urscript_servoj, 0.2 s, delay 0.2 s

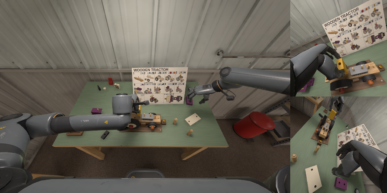R joints 77 89 -96 102 136 -43 -68, 523 -322 1012, 0 0 -100, 34 94 0, 44, tips 17 17 123, 26 77 125, 6 77 124, -15 77 121. L joints 42 55 -71 135 19 -81 103, 463 44 1025, 1 -23 -97, -99 -16 3, 20, tips 16 -22 123, 26 -71 125, 6 -45 63, -14 -43 56. Torso joints 777. Base. Head 0 50. Camera 127 0 1527, 64 0 -77, 0 -100 0
servoj([1.3441, 1.5496, -1.6823, 1.7739, 2.3784, -0.7490, -1.1921]) # right
rq_move(138) # right
set_thumb([0.017, 0.017, 0.123]) # right
set_index([0.026, 0.077, 0.125]) # right
set_middle([0.006, 0.077, 0.124]) # right
set_ring([-0.015, 0.077, 0.121]) # right
servoj([0.7384, 0.9633, -1.2322, 2.3545, 0.3375, -1.4169, 1.7996]) # left
rq_move(202) # left
set_thumb([0.016, -0.022, 0.123]) # left
set_index([0.026, -0.071, 0.125]) # left
set_middle([0.006, -0.045, 0.063]) # left
set_ring([-0.014, -0.043, 0.056]) # left
set_torso([0.777])
set_base([0.000, 0.000, 0.0000])
set_head([0.0016, 0.8725])

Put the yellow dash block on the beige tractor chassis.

servoj([1.3442, 1.5457, -1.6813, 1.7684, 2.3796, -0.7518, -1.1920]) # right
set_ring([-0.015, 0.076, 0.121]) # right
servoj([0.7107, 0.9445, -1.2856, 2.2972, 0.2652, -1.3660, 1.8203]) # left
rq_move(242) # left
set_thumb([0.020, -0.041, 0.119]) # left
set_index([0.025, -0.052, 0.120]) # left
set_ring([-0.013, -0.042, 0.057]) # left
set_base([0.000, 0.000, 0.0003])
set_head([0.0016, 0.8736])
